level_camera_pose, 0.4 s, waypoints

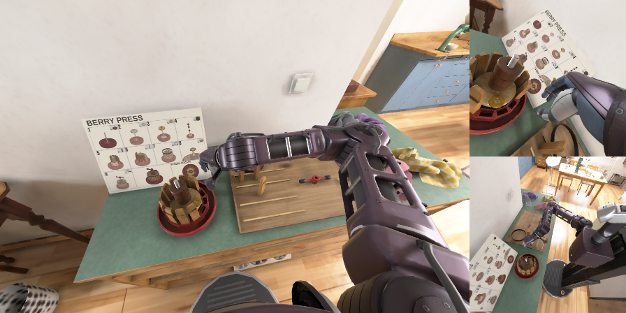R -77 397 300, -8 99 9, -68 -12 72, 21, tips 12 22 104, 20 56 105, 5 56 105, -8 34 56, -18 33 50. Base. Camera 1382, 0 74 68, 100 0 0
R481599325492599509432488572021t500500500i500500500m500500500r500500500l500500500 B500500500

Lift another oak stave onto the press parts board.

R467604305491599510436486576021m501500500l501499500
